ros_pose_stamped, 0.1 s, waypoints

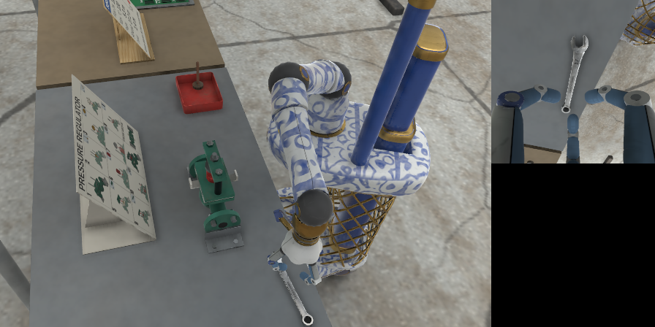R 112 570 100, 0 0 -100, -97 -23 0, 40, tips 0 -29 133, 24 13 132, -24 14 132. Base. Camera 221 1095 1063, 4 -65 -76, -99 -14 7
pose: {position: {x: 0.1119, y: 0.5698, z: 0.1001}, orientation: {x: -0.784, y: 0.621, z: 0.002, w: 0.001}}
gripper: {position: 0.0399}
thumb: {thumb_x: 0.0000, thumb_y: -0.0286, thumb_z: 0.1329}
index: {index_x: 0.0239, index_y: 0.0134, index_z: 0.1322}
middle: {middle_x: -0.0242, middle_y: 0.0139, middle_z: 0.1322}
base: {forward: 0.0000, left: 0.0000, turn_left: 0.000}

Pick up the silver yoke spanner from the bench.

pose: {position: {x: 0.1101, y: 0.5708, z: 0.0783}, orientation: {x: -0.854, y: 0.520, z: 0.004, w: 0.004}}
gripper: {position: 0.0402}
thumb: {thumb_x: 0.0000, thumb_y: -0.0285, thumb_z: 0.1325}
index: {index_x: 0.0246, index_y: 0.0138, index_z: 0.1325}
middle: {middle_x: -0.0248, middle_y: 0.0141, middle_z: 0.1324}
base: {forward: -0.0003, left: -0.0005, turn_left: -0.001}
